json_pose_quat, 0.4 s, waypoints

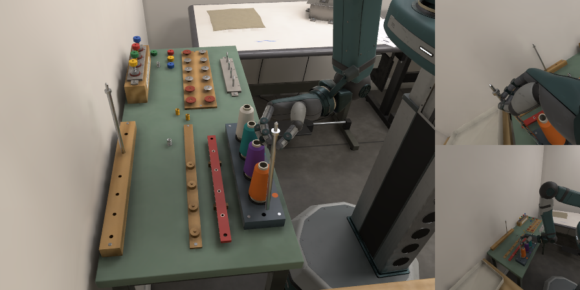R 490 213 1081, 48 84 -24, 86 -50 -2, 5, tips 15 35 124, 21 56 123, 4 55 121. Base. Camera 669 683 1513, -11 -74 -67, -99 14 0
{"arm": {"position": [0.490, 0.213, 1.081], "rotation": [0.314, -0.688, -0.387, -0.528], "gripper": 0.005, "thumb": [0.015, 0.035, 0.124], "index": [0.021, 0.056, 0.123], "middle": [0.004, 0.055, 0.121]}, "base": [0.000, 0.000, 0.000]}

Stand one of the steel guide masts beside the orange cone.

{"arm": {"position": [0.490, 0.215, 1.069], "rotation": [0.315, -0.687, -0.387, -0.528], "gripper": 0.000, "thumb": [0.015, 0.043, 0.122], "index": [0.021, 0.053, 0.122], "middle": [0.004, 0.052, 0.119]}}
